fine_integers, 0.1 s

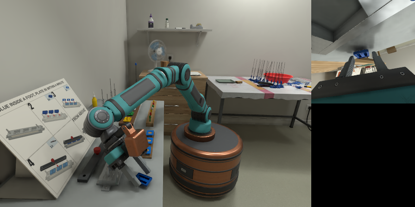R 482 897 27, -65 33 -68, -46 -89 0, 52. Base. Camera 444 1354 434, -1 -94 -33, -100 0 1
48226,89688,2656,-26449,6384,11540,5232,0,0,0

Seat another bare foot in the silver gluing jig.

48187,89737,2666,-26453,6382,11536,4631,3,-19,1
